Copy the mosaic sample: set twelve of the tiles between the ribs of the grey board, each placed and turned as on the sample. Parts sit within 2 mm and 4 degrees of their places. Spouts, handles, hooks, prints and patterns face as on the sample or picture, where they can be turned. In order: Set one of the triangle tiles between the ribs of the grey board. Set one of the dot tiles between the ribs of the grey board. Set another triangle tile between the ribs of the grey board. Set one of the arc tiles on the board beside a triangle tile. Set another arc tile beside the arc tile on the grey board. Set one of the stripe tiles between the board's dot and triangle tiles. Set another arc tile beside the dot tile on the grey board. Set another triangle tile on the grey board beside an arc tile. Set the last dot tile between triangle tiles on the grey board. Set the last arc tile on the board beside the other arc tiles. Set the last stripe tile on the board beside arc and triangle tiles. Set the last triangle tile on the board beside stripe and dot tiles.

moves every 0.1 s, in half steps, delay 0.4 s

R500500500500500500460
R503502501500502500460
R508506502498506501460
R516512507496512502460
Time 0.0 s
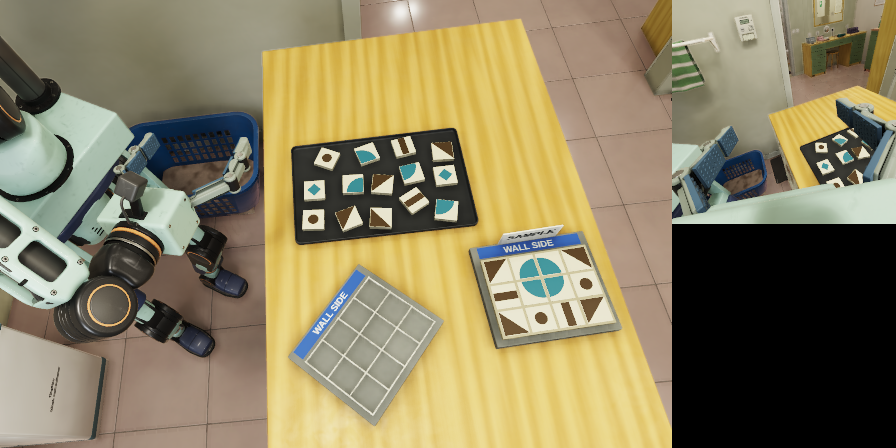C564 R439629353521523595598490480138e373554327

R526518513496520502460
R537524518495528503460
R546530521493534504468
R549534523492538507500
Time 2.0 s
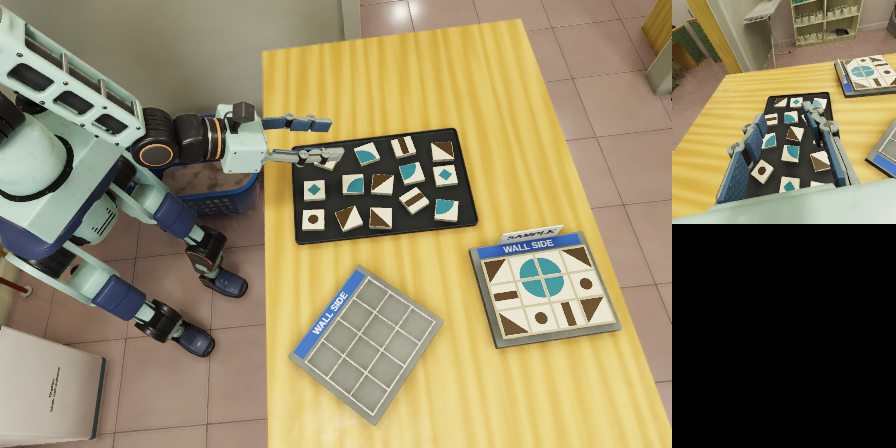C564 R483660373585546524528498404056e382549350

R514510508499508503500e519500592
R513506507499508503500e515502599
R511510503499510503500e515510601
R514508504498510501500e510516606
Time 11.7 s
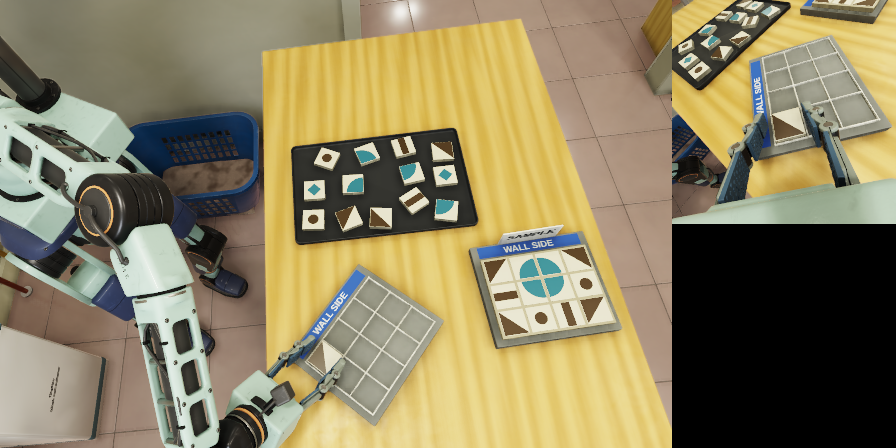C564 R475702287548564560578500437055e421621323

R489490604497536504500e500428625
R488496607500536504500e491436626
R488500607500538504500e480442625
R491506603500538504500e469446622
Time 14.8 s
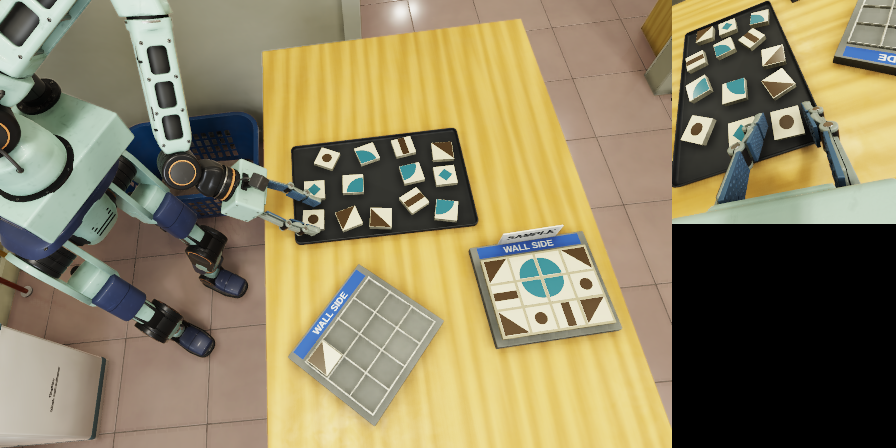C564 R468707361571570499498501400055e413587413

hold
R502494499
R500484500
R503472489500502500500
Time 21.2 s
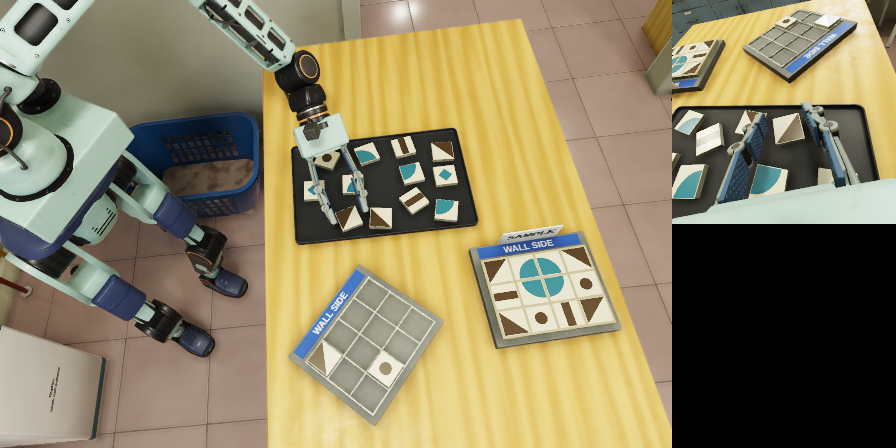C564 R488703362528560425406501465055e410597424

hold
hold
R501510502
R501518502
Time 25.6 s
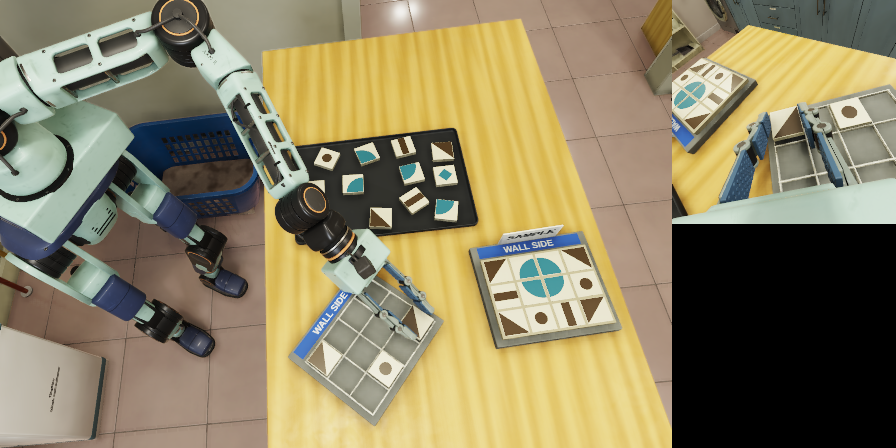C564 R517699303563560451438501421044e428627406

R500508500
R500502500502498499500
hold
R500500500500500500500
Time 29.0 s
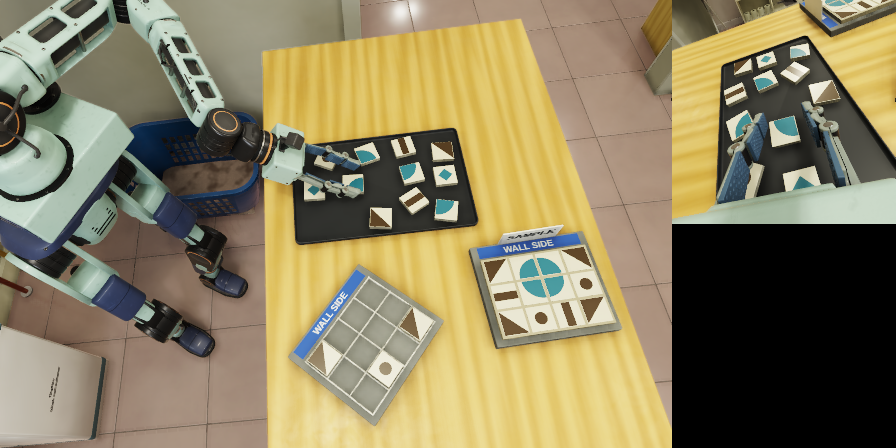C564 R489702380581559499498500400055e386637451

hold
R500510500
R501518502501500502500
R501518502e499516498
R500510500
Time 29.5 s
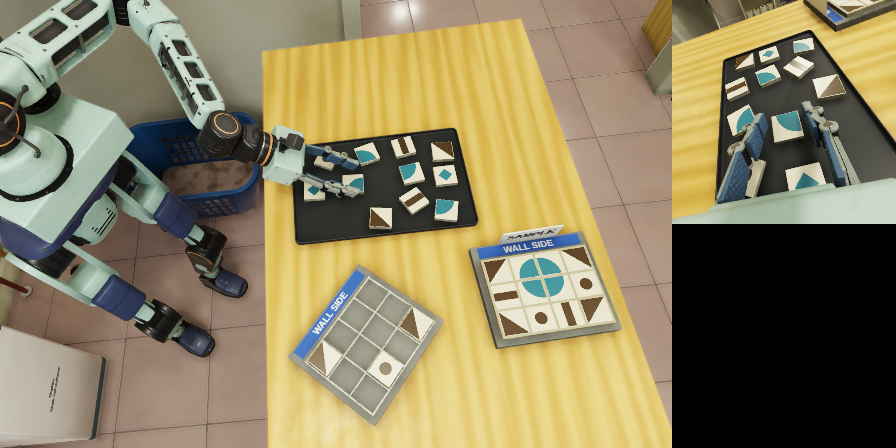C564 R489704381580559500499500400055e386639451

hold
hold
R500500500500500500481
hold
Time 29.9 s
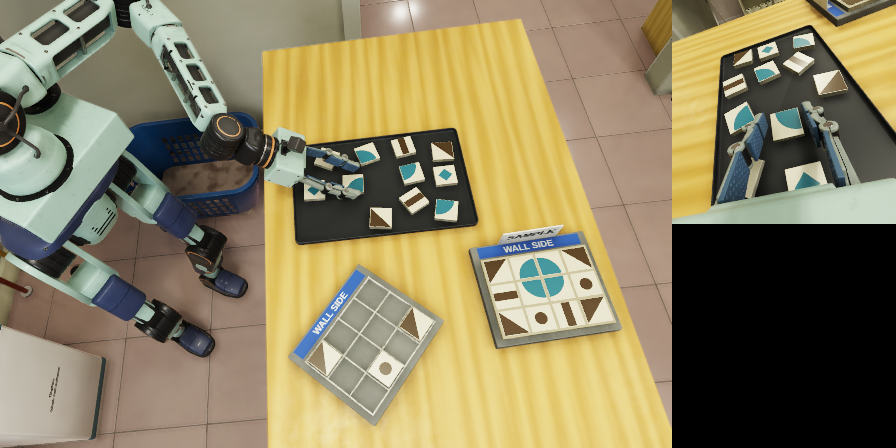C564 R489707381580560500499501400055e386640450

hold
hold
hold
hold
R500498500
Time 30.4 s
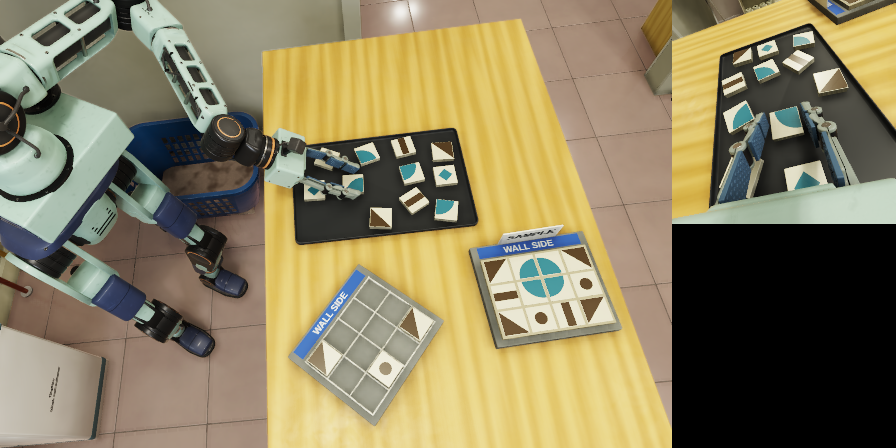C564 R489707381580560500499501400052e386641450

R500490500
R498478496500498500500
R497464479500494500500
R497454456500486500500e549496473
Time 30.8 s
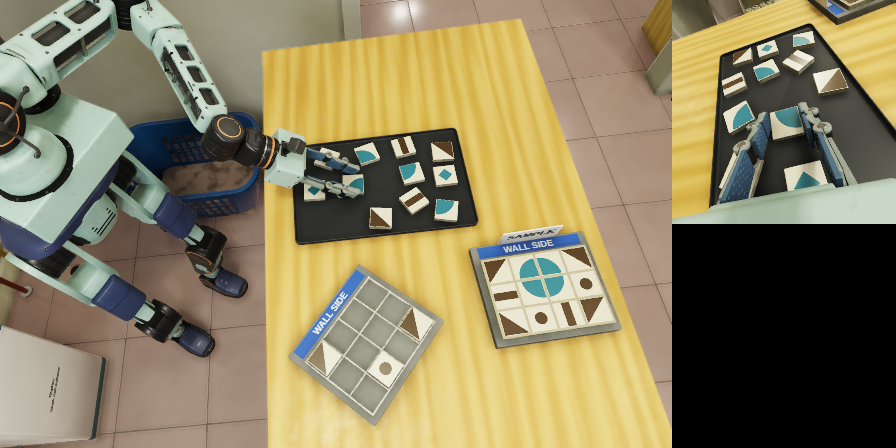C564 R489707381580560500499501400044e386641450

R495458429500478500500e582516446
R494468405500470500500e620506411
R491478396500466500500e639472380
R490482391502466499500e636448357
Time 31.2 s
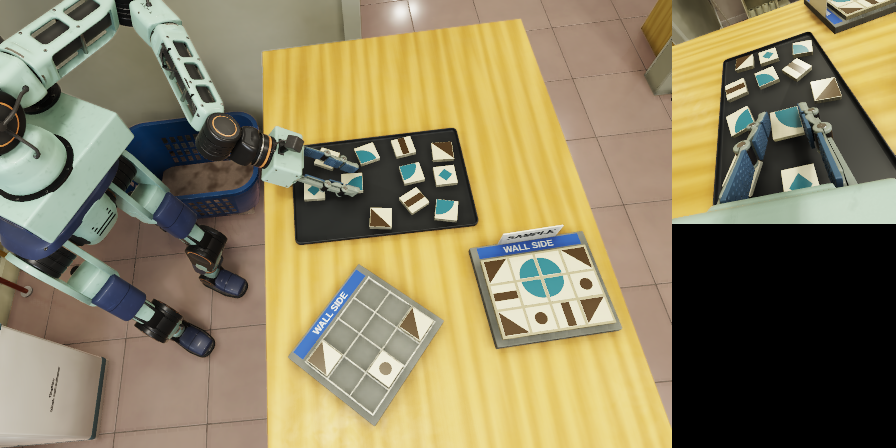C564 R489701378580560502502501400044e388638450

R490486391502468499500e617442340
R490488391500468500500
R491492388500466500500
R491498388501466502500
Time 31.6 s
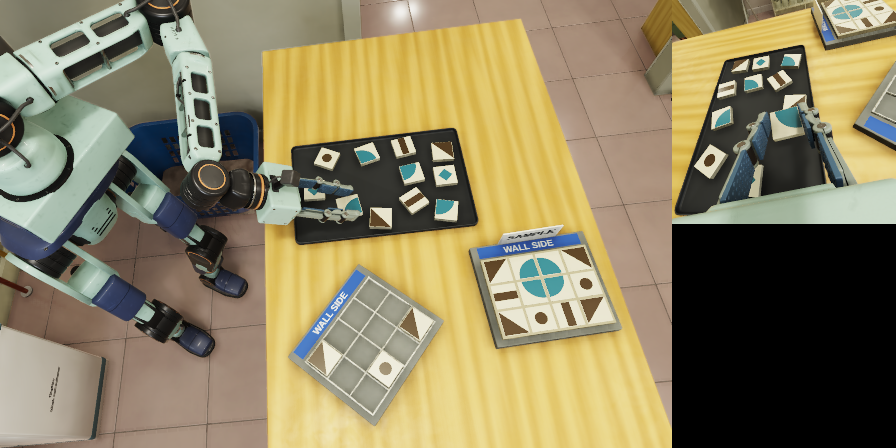C564 R487695358577560520524500403044e411637432

R492500390500468500500
R489502389499468498500
R490508391499470498500e491400309
R492512395499470498500e467376303
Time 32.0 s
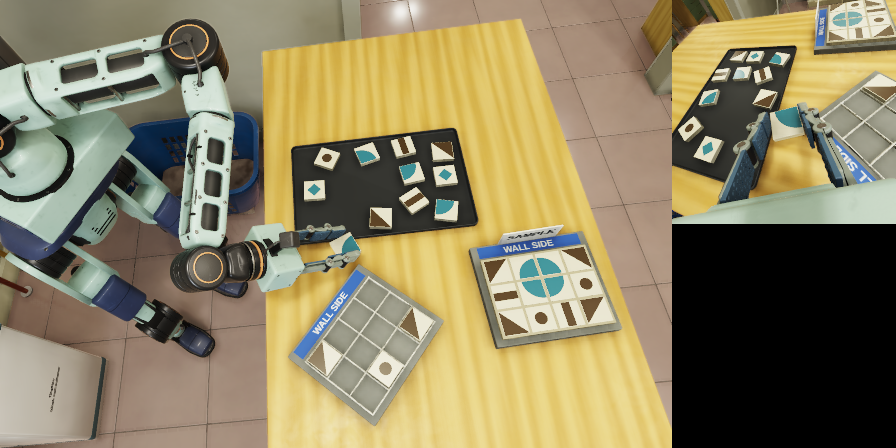C564 R485693337571560537546501411044e431632396

R495508407497472499500e455450342
R491526425496480502500e459512383
R497522454497488499500e470514430
R496520477497496499500e485510465
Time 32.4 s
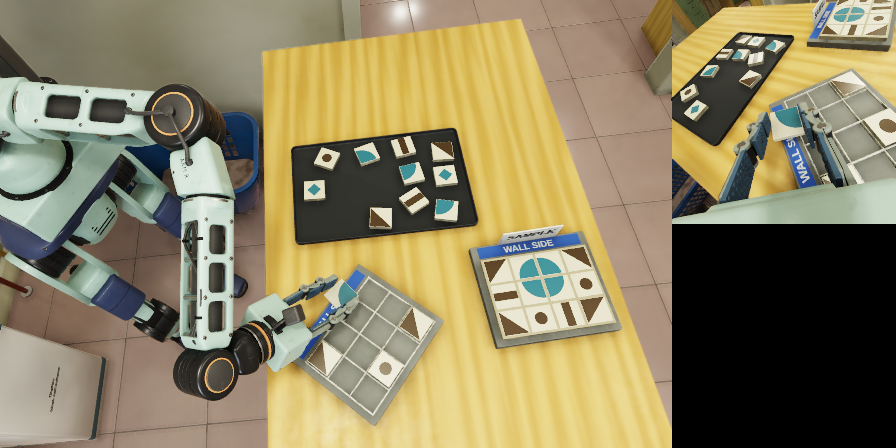C564 R484693310559557556569501427044e434626358

R499512494498500501500e495502487
R502504499e496492493
hold
hold
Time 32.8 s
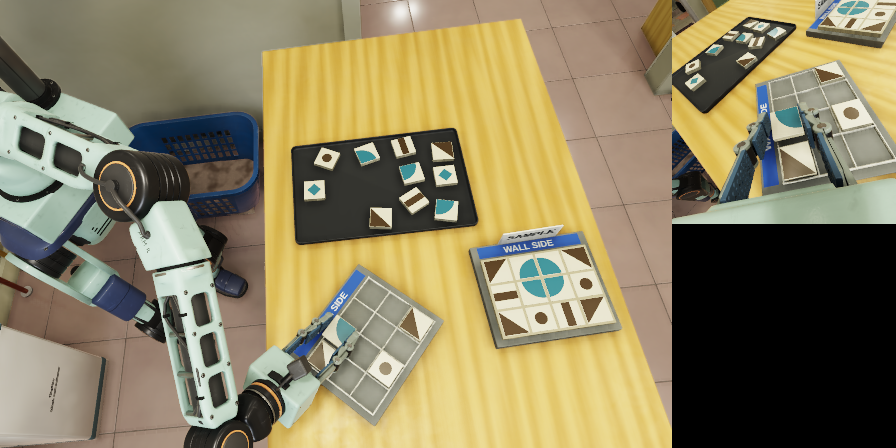C564 R482698296550559563579500438044e425622330

hold
hold
R500514500500498500500
R501526502
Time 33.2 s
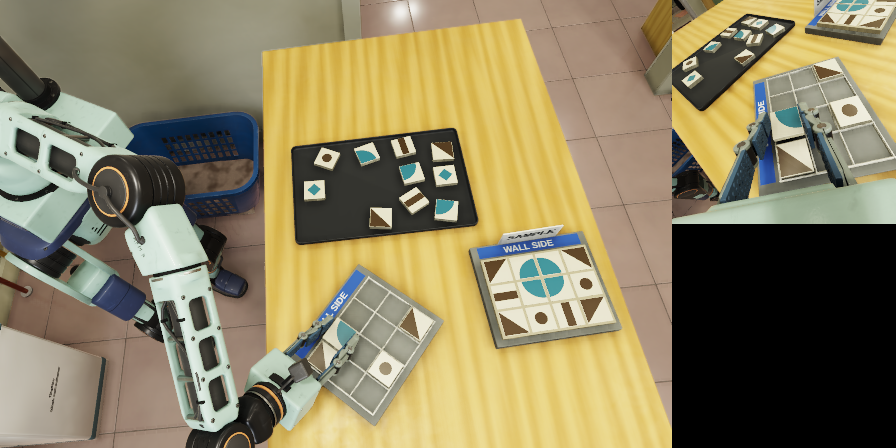C564 R482699296550560563578500438044e424621328

R501522502
R501510502
hold
R500502500
hold
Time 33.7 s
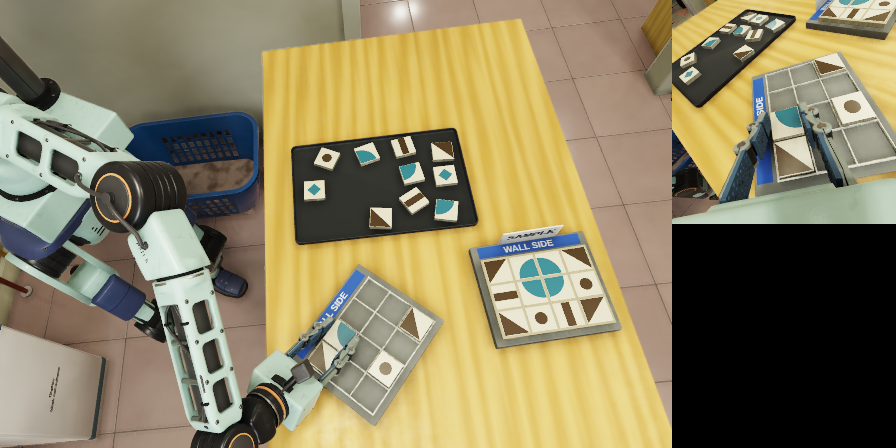C564 R482703296549560563579500439044e424623327

hold
R500500500500500500511
hold
hold
hold
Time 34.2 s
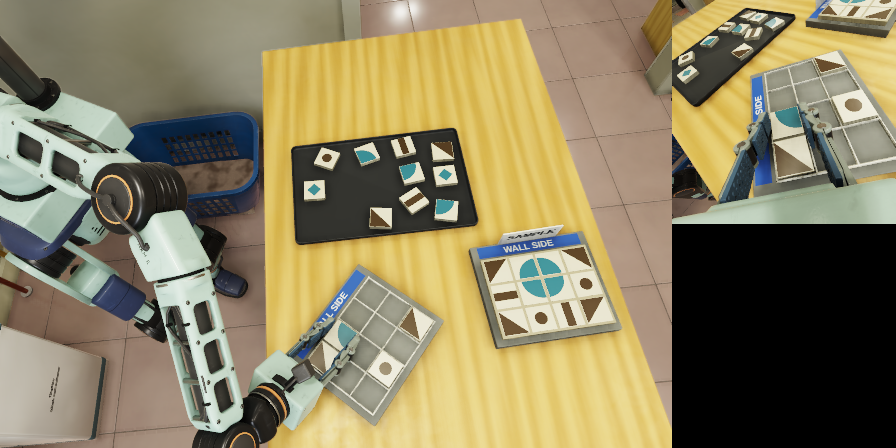C564 R482704296549560563579500439044e424624327

hold
hold
R501490506
R501480515500502500500
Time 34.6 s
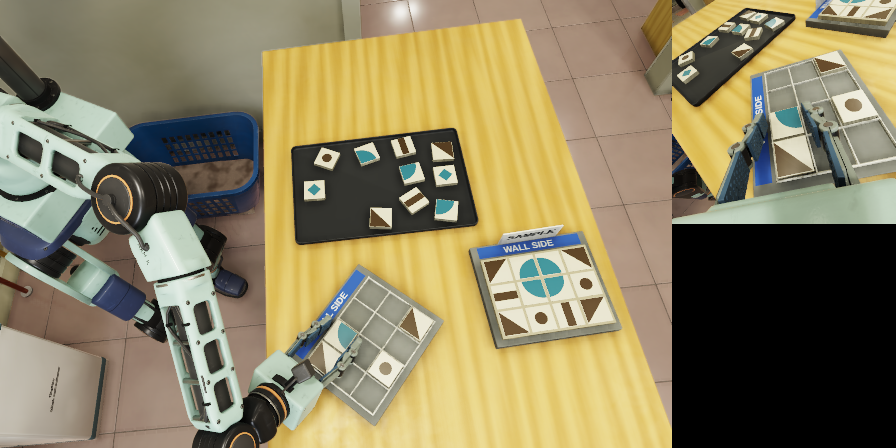C564 R482704296549560563579500439055e424624327

R505472538500506500500
R510468563500510500500e527450574
R515472590500514500500e529444598
R515478606500516500500e523440608
R514486609501516502500e513442607
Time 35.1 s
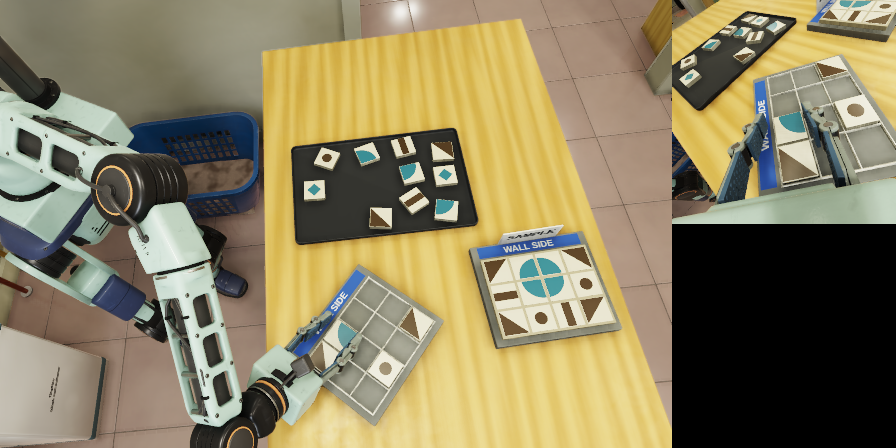C564 R483701298550560562578500437055e424621329

R514490609501516502500e505448605
R517494609500518500500e497452602
R516498608500518500500e489456597
R515500610503516501500e483460598
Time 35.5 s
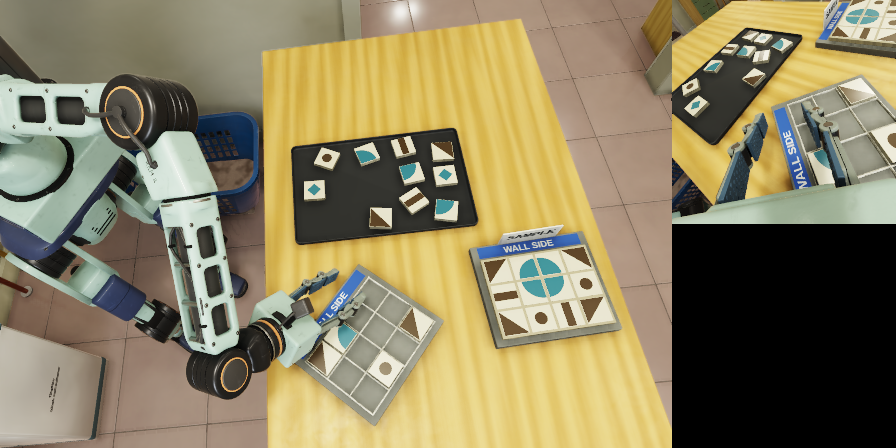C564 R486695319557560556570499429055e430609349

R514500609503516501500e478464592
R516502608500516500500e472466591
R516506608500516500500e467470589
R516508608500518500500e463476586
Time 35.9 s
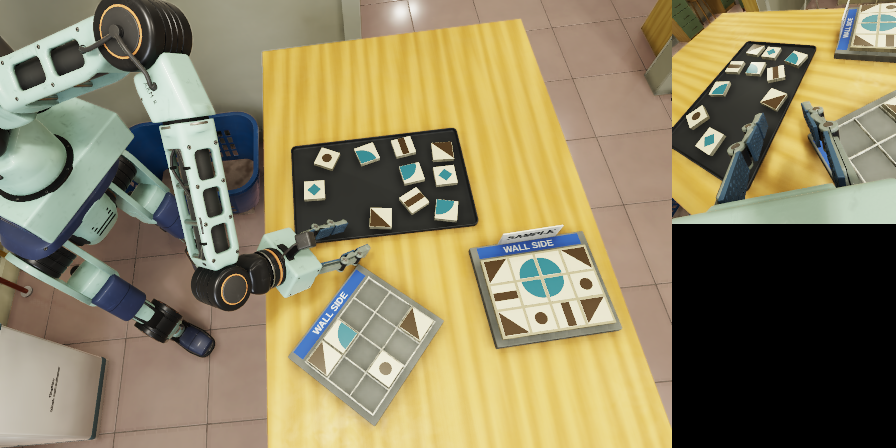C564 R489694343565559548560500420055e430598372

R517512609500518500500e460480586
R516514608499518498500e458488582
R514520604501516497500e460498577
R513524591502514499500e468508566
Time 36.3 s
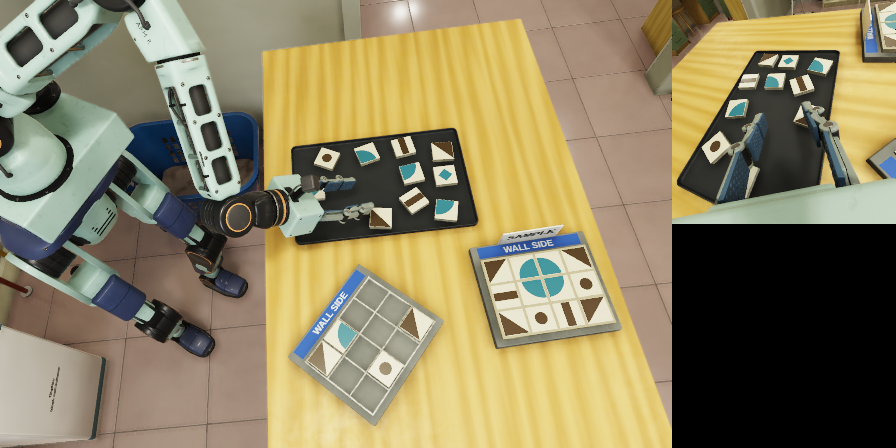C564 R493695367570559540549500413055e424590392

R510528577500512500500e473516558
R506526549500508500500
R504522523
R502514508
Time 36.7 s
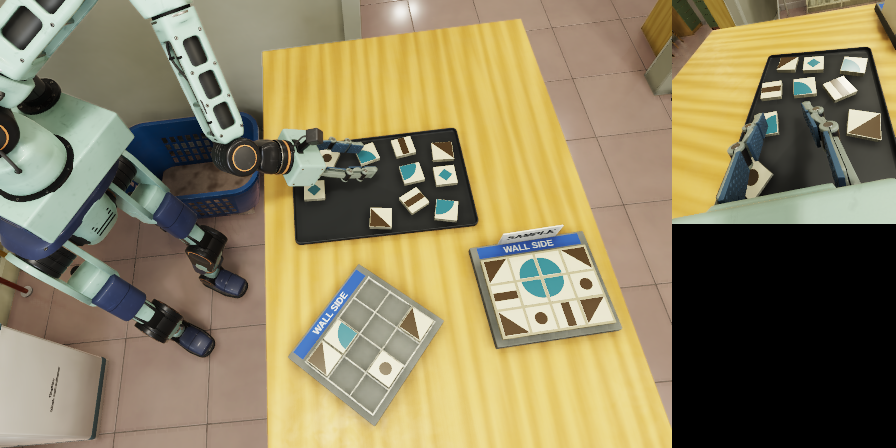C564 R496699390575558531537500407055e415588410

hold
R500500500
hold
hold
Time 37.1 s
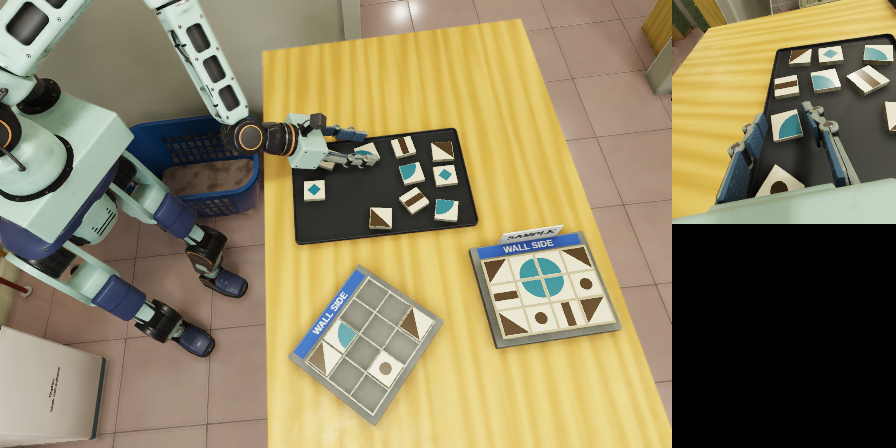C564 R497704399577558527532501405055e412591419

hold
R501506502
R502514504
R503514501
hold
R500502500500502500500
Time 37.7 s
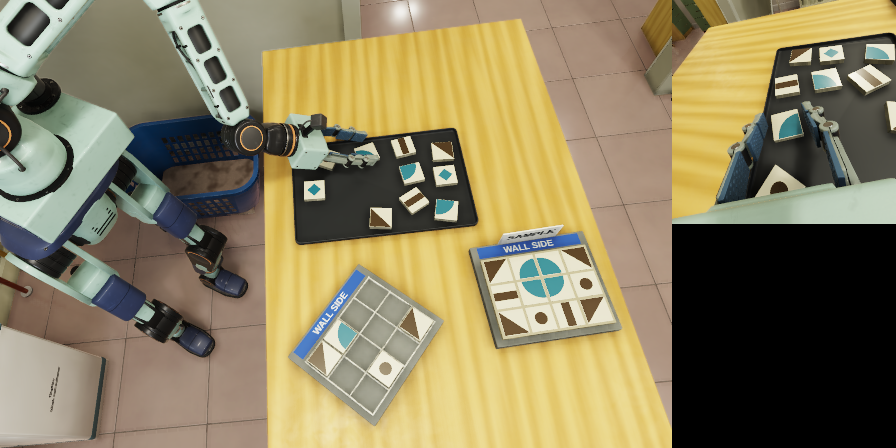C564 R497705399577558527533501405055e412592419

hold
hold
hold
R500500500500500500481
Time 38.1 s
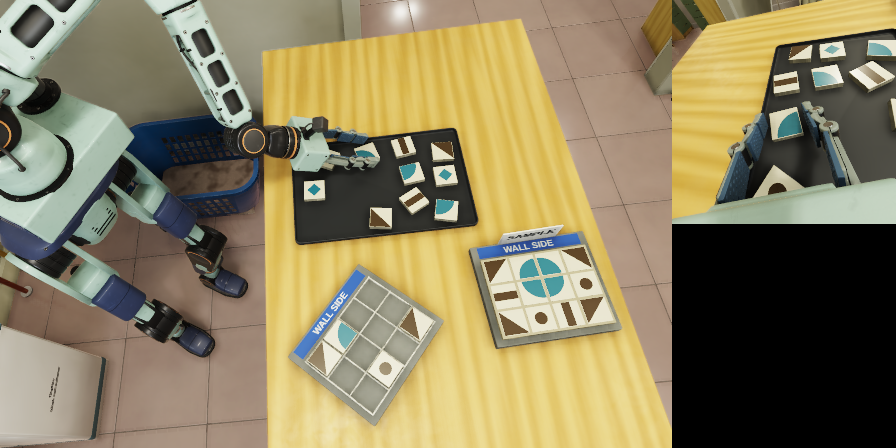C564 R498707399577558527533501405055e413594419

hold
hold
hold
hold
hold
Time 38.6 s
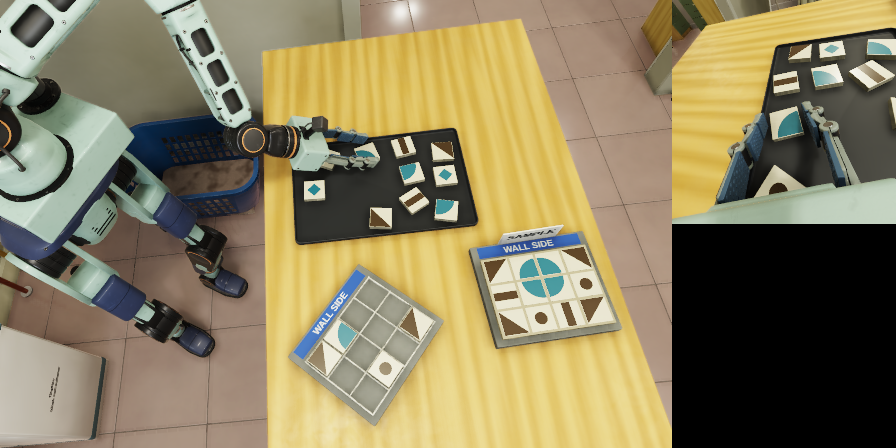C564 R498707400577558526532501405054e413594419

R500492500
R499476498
R498462480500496500500
R496454447500490500500
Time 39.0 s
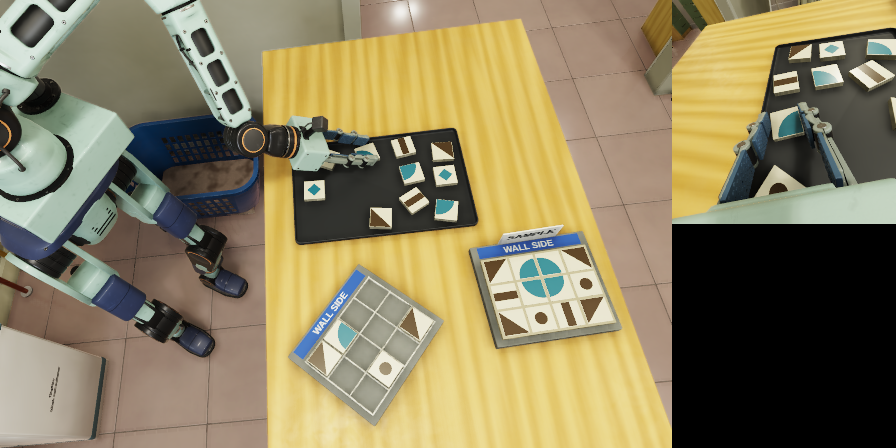C564 R498707400577558526532501405044e413594419

R493458417500484500500e525476438
R492466402500482500500e536492428
R492476395500482500500e542504418
R493484392500480500500e542514415
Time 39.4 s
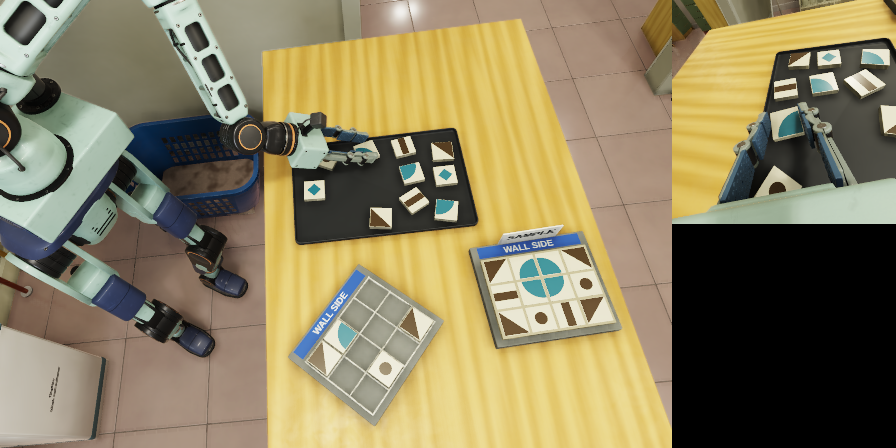C564 R497701397576558528534500406044e412590417

R490488391500480500500e541524413
R491490388500480500500e539528410
R492494390500482500500e534532408
R490496391500482500500e529538404
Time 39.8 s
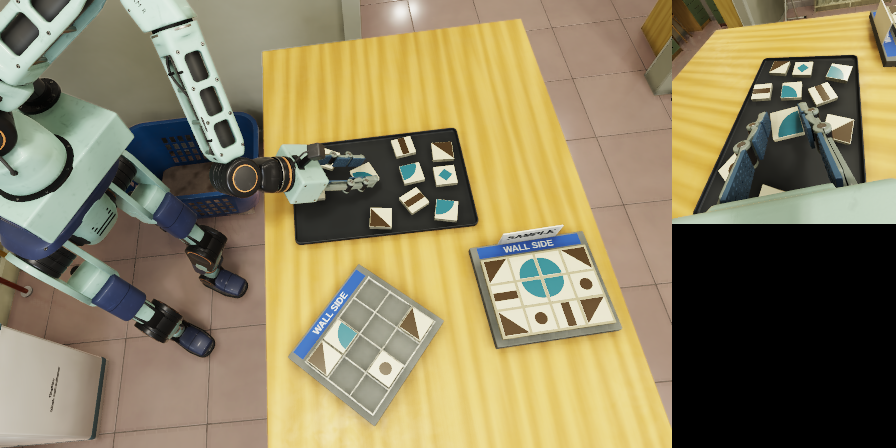C564 R496694378573558536544500410044e419587402

R490498391502482499500e524542402
R491500388500482500500e517546397
R491506388499482498500e508548395
R492508390499482498500e502556392
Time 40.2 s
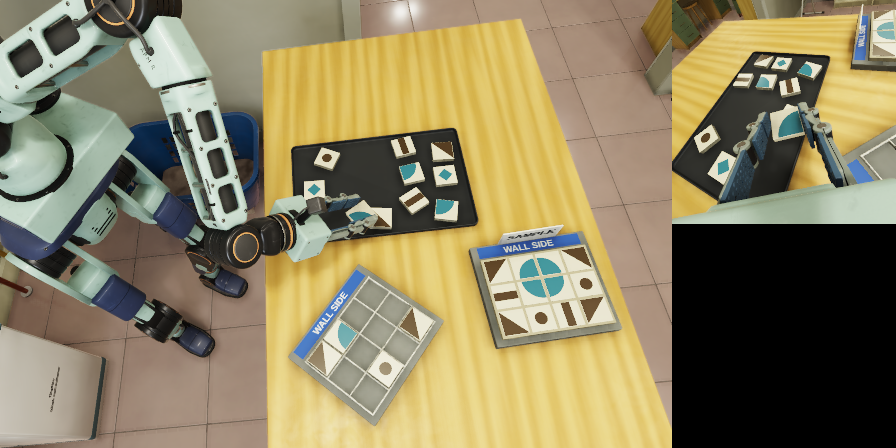C564 R494692351565559548559500419044e427593382

R491514396499482498500e494558394
R493520404500484500500e487566398
R494522423500490500500
R497524454499494498500
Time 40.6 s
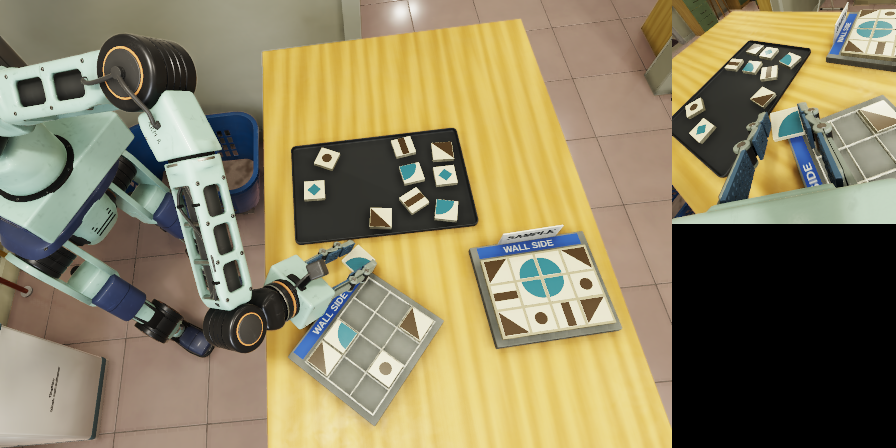C564 R492693326558558557570500429044e431603359

R501518481
R502510495499500498500
R501504497
hold
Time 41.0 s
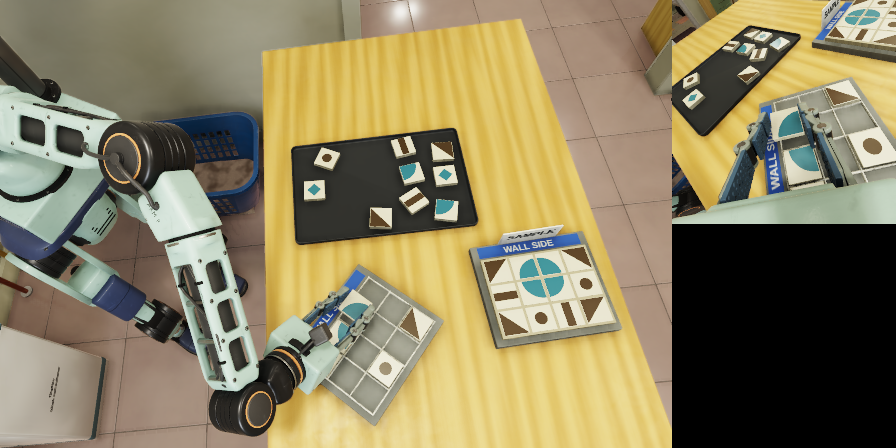C564 R490697307551558563578501437044e428616337

hold
hold
R501512502500498500500
R500522504
